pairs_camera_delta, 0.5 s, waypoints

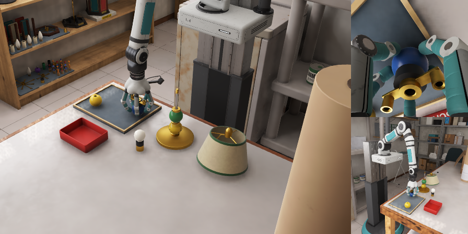R -158 -38 1748, -4 82 57, -60 44 -67, 51, tips 0 -34 146, 33 -11 147, 21 27 146, -19 27 146, -31 -10 146. Base. Camera 1005, 4 -82 -57

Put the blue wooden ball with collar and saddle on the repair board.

position x=+0 y=+0 z=+0 grip=+21 thumb thumb_x=+0 thumb_y=-11 thumb_z=+0 index index_x=+10 index_y=-3 index_z=-1 middle middle_x=+6 middle_y=+10 middle_z=-1 ring ring_x=-8 ring_y=+10 ring_z=+0 little little_x=-11 little_y=-4 little_z=+0
